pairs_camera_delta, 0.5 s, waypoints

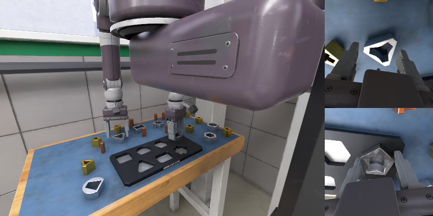R 59 113 644, 3 96 29, 60 -24 76, 54. L -195 114 651, 1 96 29, 99 -5 15, 69. Base. Camera 1134, -1 -96 -29

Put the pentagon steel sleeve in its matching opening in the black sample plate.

R: position x=+0 y=+5 z=+0 rotation rx=+0.0 ry=-0.1 rz=+0.2 grip=-10 | L: position x=+0 y=+9 z=+2 rotation rx=+0.1 ry=+0.0 rz=+0.0 | base forward=+0 left=+0 turn_left=+0.0
